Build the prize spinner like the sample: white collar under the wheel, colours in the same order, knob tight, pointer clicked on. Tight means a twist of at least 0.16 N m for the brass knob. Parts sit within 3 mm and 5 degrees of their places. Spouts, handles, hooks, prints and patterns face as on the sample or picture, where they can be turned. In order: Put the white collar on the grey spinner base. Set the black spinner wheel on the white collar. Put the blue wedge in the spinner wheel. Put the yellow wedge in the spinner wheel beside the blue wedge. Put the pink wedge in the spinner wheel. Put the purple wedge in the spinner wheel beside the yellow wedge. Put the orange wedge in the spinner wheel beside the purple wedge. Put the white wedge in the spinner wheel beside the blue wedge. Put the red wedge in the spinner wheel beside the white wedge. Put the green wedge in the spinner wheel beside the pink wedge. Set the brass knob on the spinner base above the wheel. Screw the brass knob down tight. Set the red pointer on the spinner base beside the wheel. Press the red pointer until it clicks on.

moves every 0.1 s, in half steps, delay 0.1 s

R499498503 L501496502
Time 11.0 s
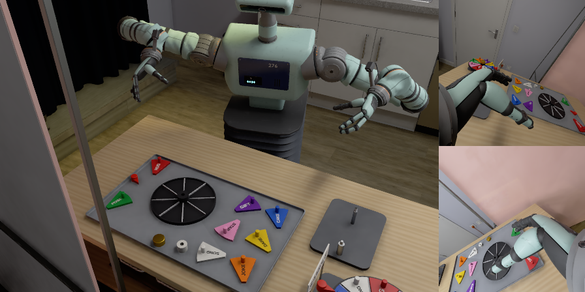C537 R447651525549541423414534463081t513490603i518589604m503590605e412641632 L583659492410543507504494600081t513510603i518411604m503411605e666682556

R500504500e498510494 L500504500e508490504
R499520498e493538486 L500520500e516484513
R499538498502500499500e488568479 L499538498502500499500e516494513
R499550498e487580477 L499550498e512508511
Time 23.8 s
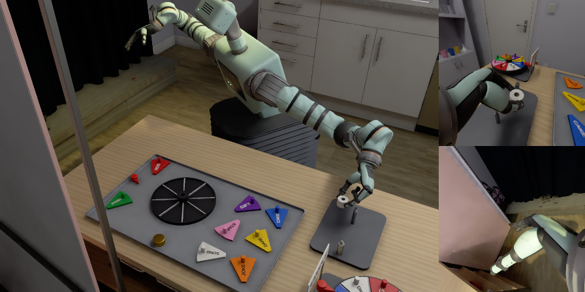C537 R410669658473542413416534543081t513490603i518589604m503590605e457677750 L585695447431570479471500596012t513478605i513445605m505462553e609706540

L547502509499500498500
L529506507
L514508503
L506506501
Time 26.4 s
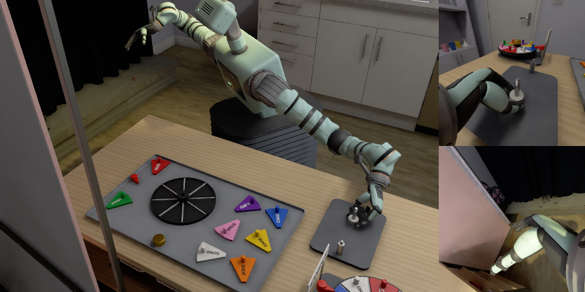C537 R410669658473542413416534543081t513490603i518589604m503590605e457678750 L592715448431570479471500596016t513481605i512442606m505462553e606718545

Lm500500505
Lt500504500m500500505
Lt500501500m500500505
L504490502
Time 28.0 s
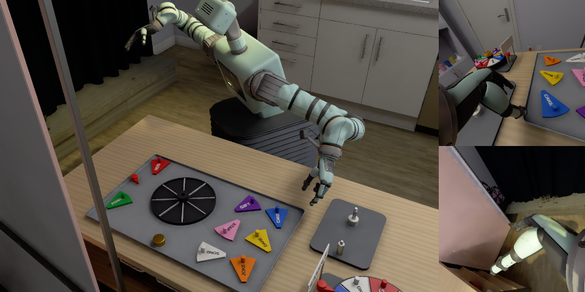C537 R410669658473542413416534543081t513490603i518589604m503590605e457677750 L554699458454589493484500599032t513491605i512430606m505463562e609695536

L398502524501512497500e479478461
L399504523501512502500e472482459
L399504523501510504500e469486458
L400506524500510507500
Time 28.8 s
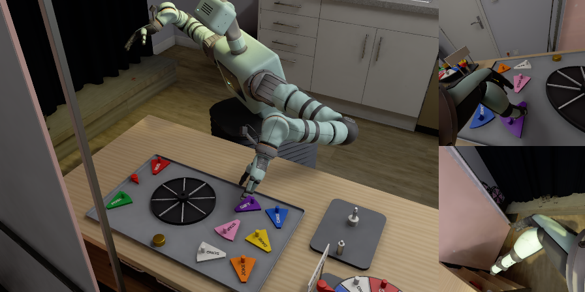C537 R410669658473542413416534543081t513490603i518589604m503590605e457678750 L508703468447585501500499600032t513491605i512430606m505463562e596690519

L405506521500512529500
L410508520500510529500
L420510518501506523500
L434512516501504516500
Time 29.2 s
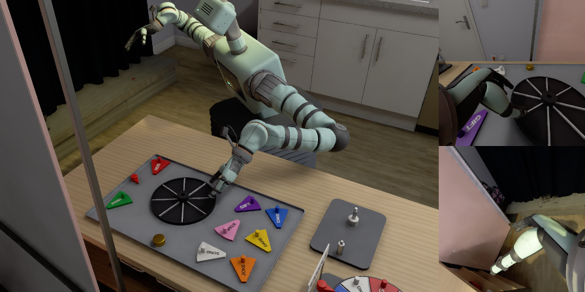C537 R410669658473542413416534543081t513490603i518589604m503590605e457678750 L487705473432573506508499600032t513491605i512430606m505463562e587692513

L447514512500502510500
L464516508
L481516504
L491512501
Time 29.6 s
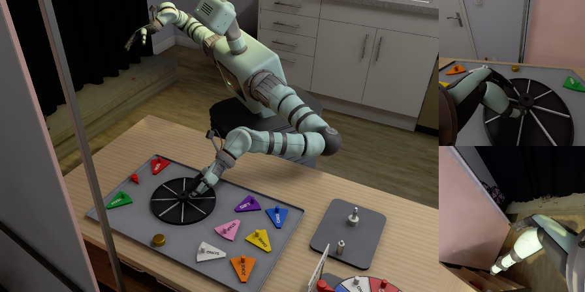C537 R409669658473542413416534543081t513490603i518589604m503590605e457678750 L476709475428569507509500600032t513491605i512430606m505463562e582692510

L498504501
hold
hold
hold
hold
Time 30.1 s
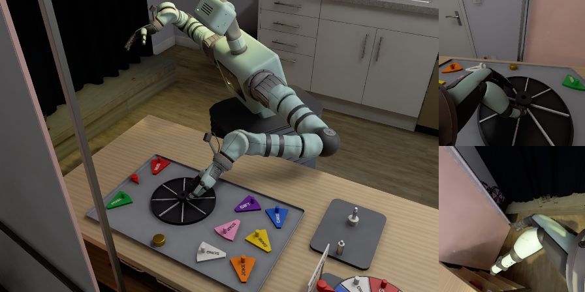C537 R410669658473542413416534543081t513490603i518589604m503590605e457678750 L475710475428569507509500600032t513491605i512430606m505463562e582692510

hold
L502498499
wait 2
L495502503
L488510503500502500500
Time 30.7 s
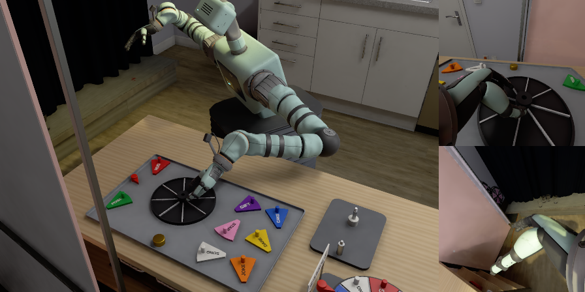C537 R410669658473542413416534543081t513490603i518589604m503590605e457678750 L474711475428569506509500600032t513491605i512430606m505463562e581692509

L484514501
L484514501t500497500i500502500
L487510502498500501500t500494500i500504500
L491506501
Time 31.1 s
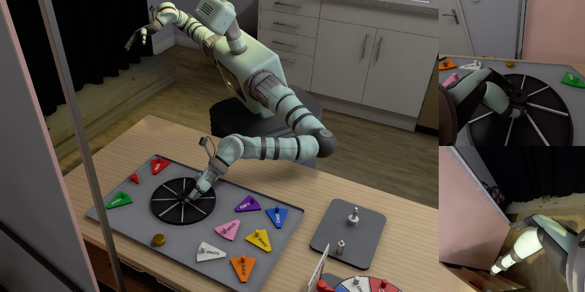C537 R409669658473542413416534543081t513490603i518589604m503590605e457678750 L471714475428569507510500600029t513489605i512432606m505463562e578692508

Li500505500
L501498502t500496500i500506500
Lt500496500i500506500
Lt500496500i500507500
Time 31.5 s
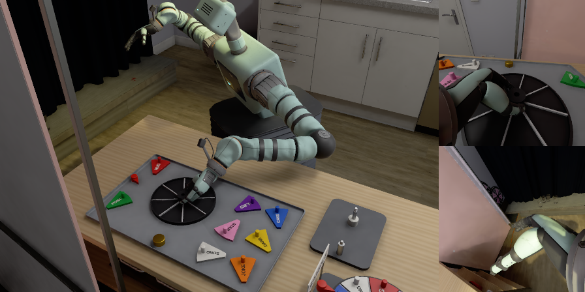C537 R410669658473542413416534543081t513490603i518589604m503590605e457678750 L470715475428569507510500600021t513484605i512438606m505463562e578692508

Lt500500499i500502500
Lt500495499i501507499m500500499
Lt501489498i502512497m500500497
L501492502t501485497i502515496
L501476502t501486497m500500497
L506454501t501485497m500500497
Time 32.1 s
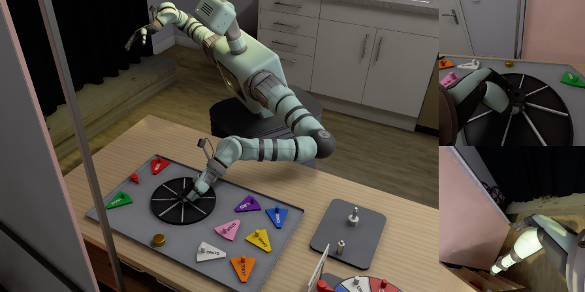C537 R410669658473542413416534543081t513490603i518589604m503590605e457678750 L470714475428569507510500600019t512483604i513441605m505463560e578691508

L517436500t502485497i502514497
L534424496501498502500m500500497
L563434489501492502500
L588452484500488500500
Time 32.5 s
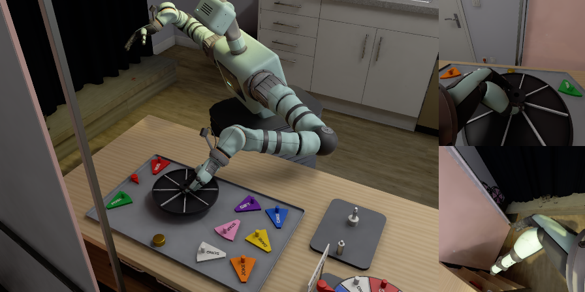C537 R409669658473542413416534543081t513490603i518589604m503590605e457678750 L475701474427568506508500600019t512483604i513440606m506463556e582690510

L601468482500486500500m500500498
L605480479500484500500
L606486478500482500500
L607486480500482500500t503485497m500499498
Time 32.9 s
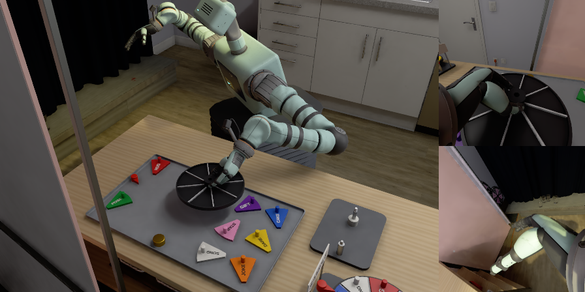C537 R410669658473542413416534543081t513490603i518589604m503590605e457678750 L497696469427568498497500600019t512483604i513440606m506463554e594697519

L607486480499482498500
L607486480499482498500
L606486478500482500500
L606488478500482500500
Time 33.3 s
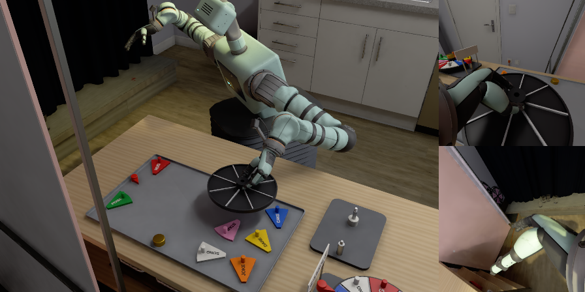C537 R410669658473542413416534543081t513490603i518589604m503590605e457678750 L520693464428568488484500599019t513483604i513440606m506462553e603701530

L606490481500482500500
L607490480500482500500e521516539
L607492480500482500500
L606496478500482500500
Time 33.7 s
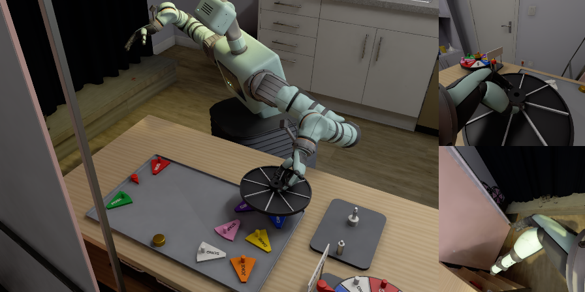C537 R410669658473542413416534543081t513490603i518589604m503590605e457678750 L540692460430568480473500596019t513483604i513440606m506462553e607704537

L606496478499482498500
L605494479499482498500
L603496481500482500500e507506517
L601496482500484500500e503508512
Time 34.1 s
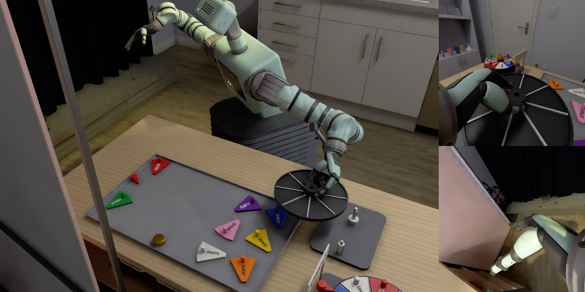C537 R410669658473542413416534543081t513490603i518589604m503590605e457677750 L566691454433568470459500591019t513483604i513440606m506462553e611705544

L592496483500486500500
L579498485500490500500
L564500488499494498500
L550502492
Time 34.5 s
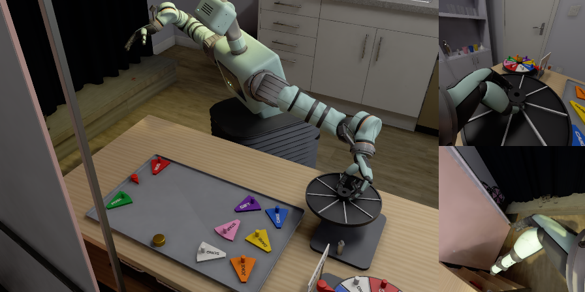C537 R410669658473542413416534543081t513490603i518589604m503590605e457678750 L586692449436568465452499588019t513483604i513440606m506462553e612705545

L531506496
L515510497
L506506501
hold
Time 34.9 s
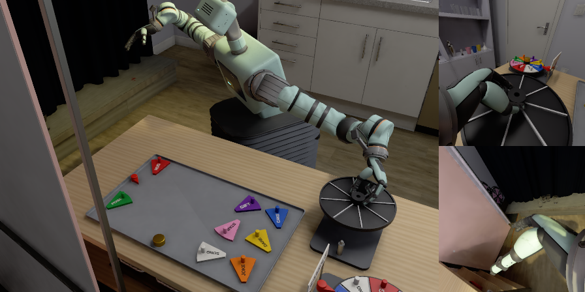C537 R410669658473542413416534543081t513490603i518589604m503590605e457678750 L591694448437569464451500587019t513483604i513440606m506462553e612706546

hold
hold
L501494502
L501496502
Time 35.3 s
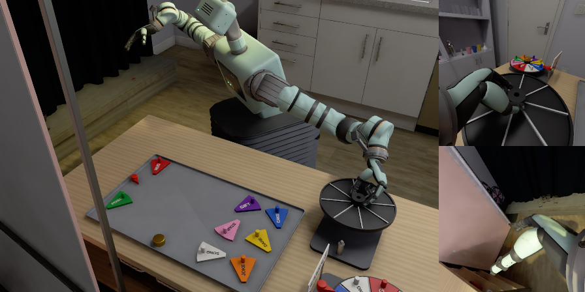C537 R410669658473542413416534543081t513490603i518589604m503590605e457678750 L591695448437569464451500587019t513483604i513440606m506462553e612706546

L502502503502500499500
L503508505502500496500
L503510505
L502508503
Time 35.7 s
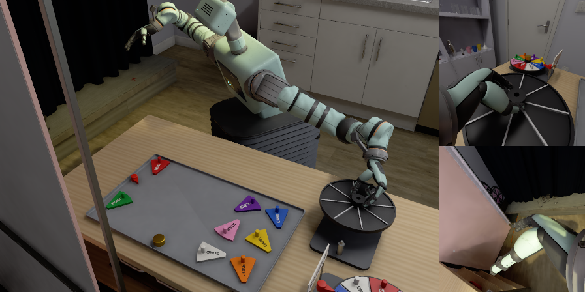C537 R410669658473542413416534543081t513490603i518589604m503590605e457678750 L592696448438570465451500587019t513483604i513440606m506462553e612707546

L501508502
L501510502
L501512504
L501516504e491520501
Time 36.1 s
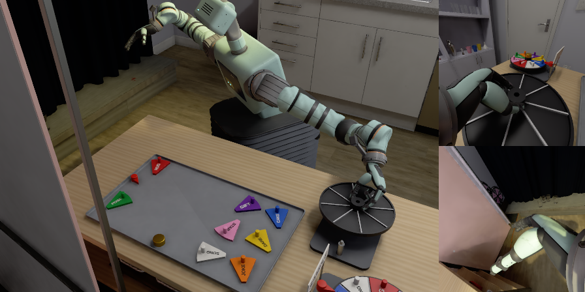C537 R410669658473542413416534543081t513490603i518589604m503590605e457678750 L592700448438570465451500587019t513483604i513440606m506462553e611709547

L501520502
L501522502
L502520503
L501516502t503489498i501511497
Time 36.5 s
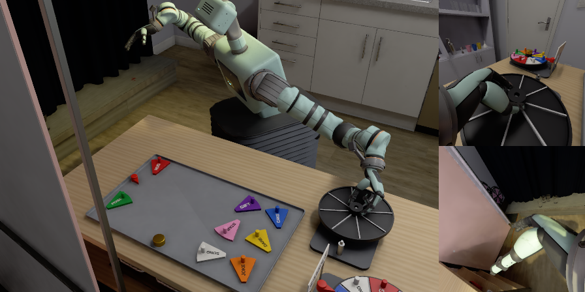C537 R410669658473542413416534543081t513490603i518589604m503590605e457677750 L592704448438570465451500587019t513483604i513440606m506462553e610713548

L501510502t501496499i500504499
L501504502t500501500i500499500
L501500502t499501500i500499500
Lt500502500i501498500
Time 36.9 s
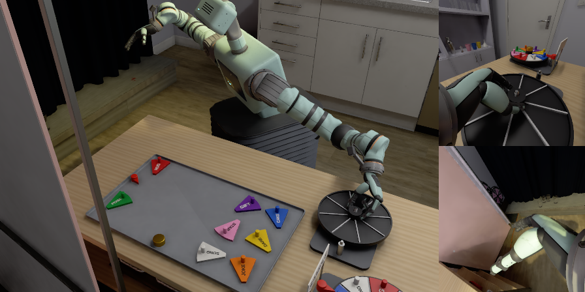C537 R410669658473542413416534543081t513490603i518589604m503590605e457677750 L592708448438570465451500587021t513484604i512439606m506462553e609715548

Lt500502500i500498500
Lt500505500i500493500m500500501
Lt500507500i500492500m500501505
L501498502t500505500m500502506
Lm500501506
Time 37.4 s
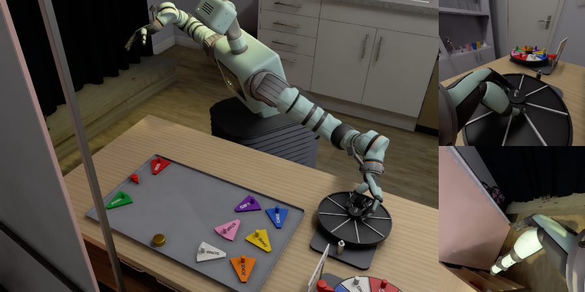C537 R410669658473542413416534543081t513490603i518589604m503590605e457677750 L592708448438570465451500587028t513489605i513433606m506462554e609715548

L501494502m500500505
L503478505
L502462511t500496500i500502500m500500503
L478456517t500490500i500508500
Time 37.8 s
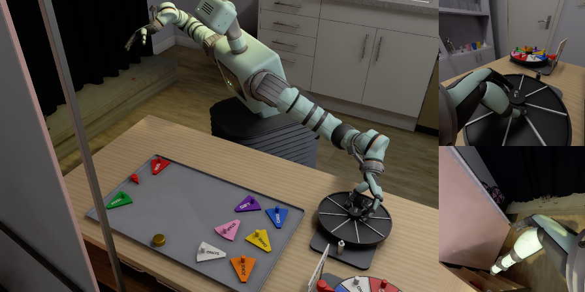C537 R410669658473542413416534543081t513490603i518589604m503590605e457677750 L592705449438570465451500587032t513491605i513430606m506463561e610712548

L448460523500502500500t500488500i500511500
L423474529500504500500t500497500i500506500e504494502
L407488530500506500500t500495499i500505499m500500499e498502497
L399496530500506500500t500499500i500503500m499500500e495504493
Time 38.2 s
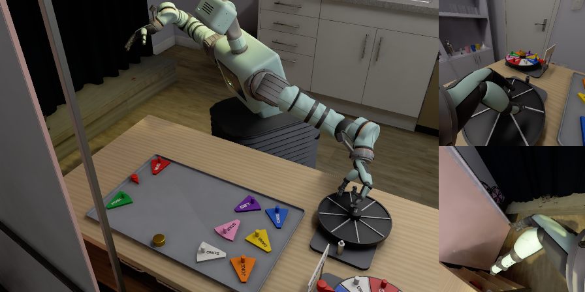C537 R410669658473542413416534543081t513490603i518589604m503590605e457677750 L579699454438571466452500588019t513483605i513439606m506464562e611710549

L400498532500506500500t500499500i500503500e495500489
L402500530501506502500t501495499i501507499m500500499e493500483
L407506527501506502500t500501500i500501500m500499500
L423516521t500495499i500505499
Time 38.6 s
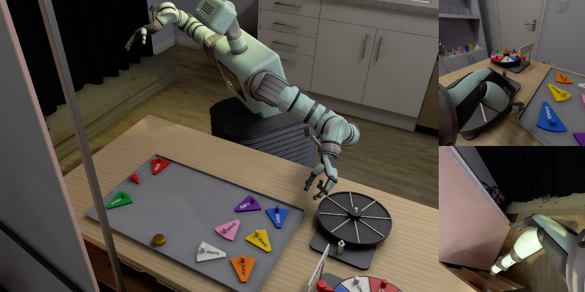C537 R410669658473542413416534543081t513490603i518589604m503590605e457677750 L557699461437571468455500590013t513480604i513444605m505464562e610710546

L440528515500504500500t499500500i499498500m500500501
L462536509t500497500i500503500
L482536502t500501501i500498501
L493528500
